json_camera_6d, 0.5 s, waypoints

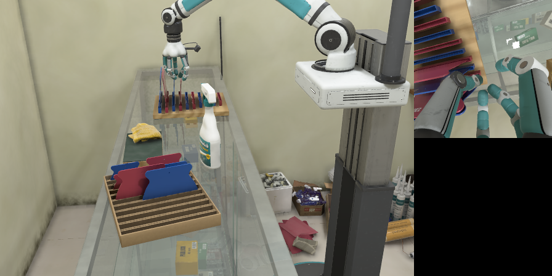R -130 -270 1851, 4 90 44, -90 23 -38, 15, tips 0 -14 147, 43 -14 147, 9 13 146, -9 13 146, -42 -14 147. Base. Camera 696, -2 -92 -40
{"arm": {"position": [-0.130, -0.270, 1.851], "rotation": [0.440, 0.375, -0.816, -0.897, 0.228, -0.379], "gripper": 0.015, "thumb": [0.000, -0.014, 0.147], "index": [0.043, -0.014, 0.147], "middle": [0.009, 0.013, 0.146], "ring": [-0.009, 0.013, 0.146], "little": [-0.042, -0.014, 0.147]}, "base": [0.000, 0.000, 0.000]}

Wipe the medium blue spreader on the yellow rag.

{"arm": {"position": [-0.139, -0.185, 1.677], "rotation": [0.733, 0.206, -0.648, -0.668, 0.395, -0.631], "gripper": 0.015, "thumb": [0.000, -0.014, 0.147], "index": [0.043, -0.014, 0.147], "middle": [0.010, 0.013, 0.146], "ring": [-0.010, 0.013, 0.146], "little": [-0.042, -0.014, 0.147]}, "base": [0.000, 0.000, 0.000]}
